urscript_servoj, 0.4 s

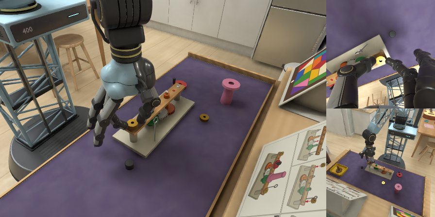R joints -5 38 -26 106 24 41 90, 688 -159 902, 1 0 -100, -56 -83 -1, 23, tips 0 -24 175, 30 95 176, 0 23 178, -30 98 175. Torso joints 492. Camera 934 -464 1277, -35 67 -65, 87 49 4
servoj([-0.0889, 0.6665, -0.4454, 1.8515, 0.4269, 0.7117, 1.5683])
rq_move(216)
set_thumb([0.000, -0.024, 0.175])
set_index([0.030, 0.095, 0.176])
set_middle([0.000, 0.023, 0.178])
set_ring([-0.030, 0.098, 0.175])
set_torso([0.492])

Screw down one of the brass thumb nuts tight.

servoj([-0.0421, 0.6565, -0.3831, 1.8506, 0.3716, 0.7001, 1.4166])
rq_move(211)
set_thumb([0.000, -0.026, 0.175])
set_index([0.030, 0.096, 0.176])
set_middle([0.000, 0.025, 0.177])
set_ring([-0.030, 0.099, 0.175])
set_torso([0.493])
